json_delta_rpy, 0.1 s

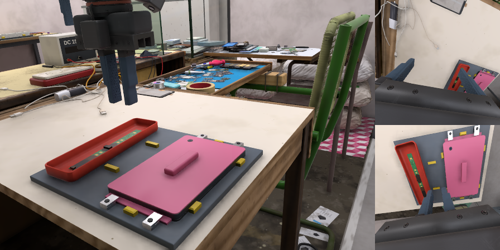R 585 151 128, 0 0 -100, -3 -100 0, 22. L 778 399 235, 0 0 -100, 0 -100 0, 110. Camera 239 -161 253, 80 46 -37, 48 -88 -6

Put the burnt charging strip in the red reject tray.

{"done": true}
